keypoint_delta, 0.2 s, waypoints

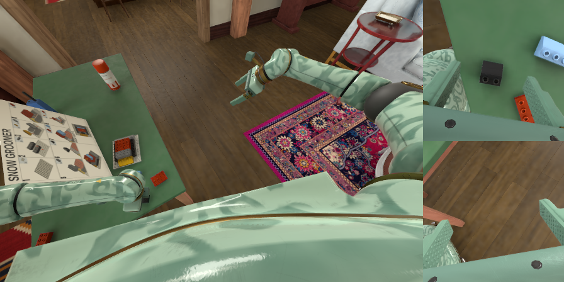R 107 461 493, -62 76 16, 24 0 97, 110. L -288 626 87, -25 97 -1, -10 -1 100, 80. Base. Camera 686, 0 88 48, 100 0 0

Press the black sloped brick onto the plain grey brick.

R500500500 L499499500501501501501501501 B500500500
